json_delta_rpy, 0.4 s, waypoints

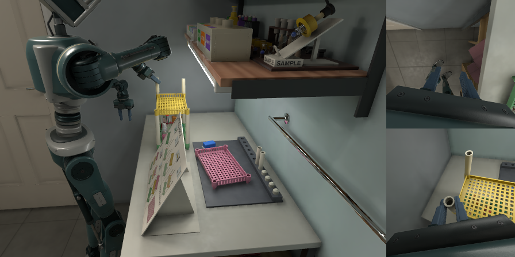R 486 121 306, 73 1 -69, 0 -100 -1, 20. L 331 270 62, 0 0 -100, 70 -71 0, 46. Base. Camera -150 -1095 670, 53 73 -44, 81 -59 0

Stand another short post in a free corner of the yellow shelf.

{"right": {"position": {"x": 0.0, "y": 0.0, "z": -20.0}, "grip": 0.00}, "left": {"position": {"x": -0.3, "y": 0.2, "z": -0.5}}, "base": {"forward": -0.1, "left": -0.2, "turn_left": 0.0}}
